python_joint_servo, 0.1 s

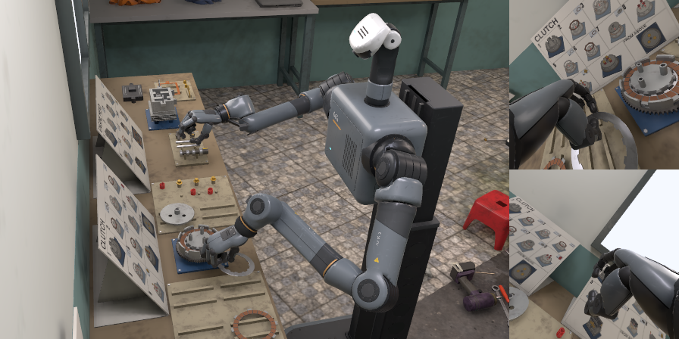R joints -33 59 8 127 6 -10 51, 513 -373 201, 65 12 -75, 74 12 66, 14, tips 17 25 108, 26 67 109, 6 44 75, -13 40 66. L joints 19 40 -52 124 2 -82 69, 500 91 74, 8 -3 -100, -100 -5 -8, 2, tips 17 -31 108, 25 -55 108, 6 -44 67, -13 -42 60. Torso joints 708. Base. Camera 731 1221 1154, -23 -80 -55, -97 25 4
right.servo_j([-0.577, 1.024, 0.138, 2.212, 0.110, -0.181, 0.885])
right.gripper.move(0.014)
right.move_thumb(0.017, 0.025, 0.108)
right.move_index(0.026, 0.067, 0.109)
right.move_middle(0.006, 0.044, 0.075)
right.move_ring(-0.013, 0.040, 0.066)
left.servo_j([0.331, 0.705, -0.901, 2.171, 0.035, -1.431, 1.208])
left.gripper.move(0.002)
left.move_thumb(0.017, -0.031, 0.108)
left.move_index(0.025, -0.055, 0.108)
left.move_middle(0.006, -0.044, 0.067)
left.move_ring(-0.013, -0.042, 0.060)
torso.move(0.708)
base.move(0.000, 0.000, 0.000)

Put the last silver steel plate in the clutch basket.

right.servo_j([-0.578, 1.026, 0.139, 2.213, 0.111, -0.181, 0.886])
right.move_ring(-0.013, 0.040, 0.067)
left.servo_j([0.420, 0.706, -0.907, 2.162, 0.168, -1.382, 1.100])
left.gripper.move(0.000)
left.move_thumb(0.018, -0.035, 0.106)
left.move_index(0.025, -0.054, 0.108)
left.move_middle(0.006, -0.044, 0.069)
left.move_ring(-0.013, -0.041, 0.061)
